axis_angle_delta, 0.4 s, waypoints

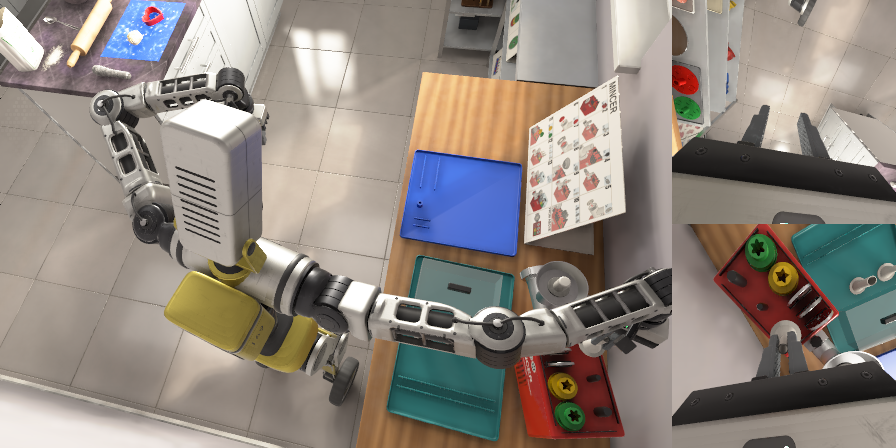R 225 -729 1129, -26 1 -97, 4 100 0, 12. L 389 205 1125, 0 0 -100, -27 96 0, 40. Base. Camera -113 -379 2076, 34 25 -90, 43 -90 -9

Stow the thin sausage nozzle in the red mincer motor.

right position: 0.0 -0.1 -4.3; rotation: -0.57 -0.81 0.11 0.4; gripper: 0.0
left position: 0.0 0.0 0.0
base: 0.0 0.0 0.0
